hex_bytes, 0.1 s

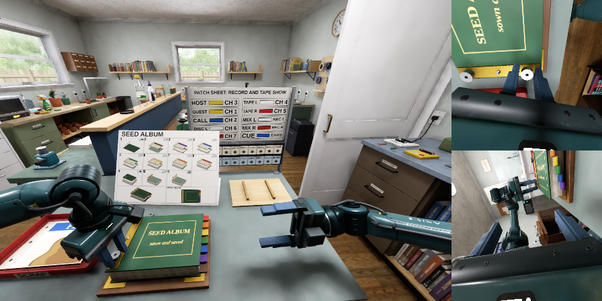R 94 320 253, -100 6 -8, 6 100 0, 96. L -264 387 232, 1 100 1, -22 1 -97, 26. Base. Camera 469, 0 43 90, 100 0 0

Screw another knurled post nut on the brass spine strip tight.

8008008008008008002008018018067FE7FD5A0C3E800800800
